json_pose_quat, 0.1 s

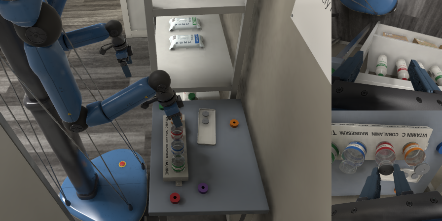R 432 -160 125, 25 5 -97, -18 98 0, 29. L 221 229 93, 15 0 -99, 0 100 0, 94. Base. Camera 390 -888 962, 0 68 -73, 100 -5 -4
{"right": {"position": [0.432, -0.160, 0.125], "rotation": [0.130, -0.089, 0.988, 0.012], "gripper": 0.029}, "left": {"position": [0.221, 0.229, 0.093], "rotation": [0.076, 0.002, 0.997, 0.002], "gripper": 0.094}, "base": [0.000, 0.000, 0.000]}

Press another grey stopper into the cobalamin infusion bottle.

{"right": {"position": [0.433, -0.160, 0.111], "rotation": [0.120, -0.089, 0.989, 0.010], "gripper": 0.001}, "left": {"position": [0.222, 0.229, 0.093]}}
